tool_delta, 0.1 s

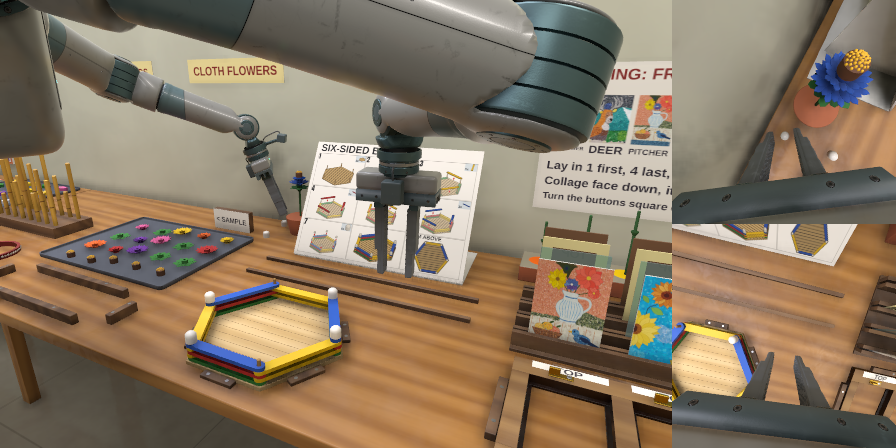R 98 318 697, 0 100 0, 92 0 -38, 36. L -166 386 1271, 34 94 4, 13 0 -99, 36. Base. Camera 440, 0 32 95, 100 1 0

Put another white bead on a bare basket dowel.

R500500500500500500500 L499500502500500500500 B500500500
